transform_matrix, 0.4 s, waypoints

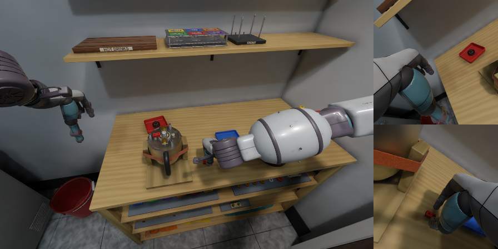R 582 -181 34, 5 -1 -100, 99 -10 5, 11, tips 21 36 153, 23 80 155, 9 54 93. L 637 272 279, 0 0 -100, -100 0 0, 72, tips 22 5 153, 21 -120 154, 8 -54 93. Base. Head -10 42. Camera 203 -14 618, 73 -13 -67, -17 -99 0
right matrix: 0.097 0.994 0.047 0.582 0.995 -0.097 -0.011 -0.181 -0.006 0.047 -0.999 0.034; gripper: 0.011; thumb: 0.021 0.036 0.153; index: 0.023 0.080 0.155; middle: 0.009 0.054 0.093
left matrix: 0.003 -1.000 0.003 0.637 -1.000 -0.003 0.001 0.272 -0.001 -0.003 -1.000 0.279; gripper: 0.072; thumb: 0.022 0.005 0.153; index: 0.021 -0.120 0.154; middle: 0.008 -0.054 0.093
base: 0.000 0.000 0.000
head: -0.173 0.734

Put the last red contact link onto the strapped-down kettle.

right matrix: 0.097 0.994 0.046 0.582 0.995 -0.096 -0.010 -0.181 -0.006 0.047 -0.999 0.020; gripper: 0.012; thumb: 0.021 0.035 0.153; middle: 0.009 0.055 0.092
left gripper: 0.071; thumb: 0.022 0.004 0.153; middle: 0.008 -0.054 0.092
head: -0.176 0.734
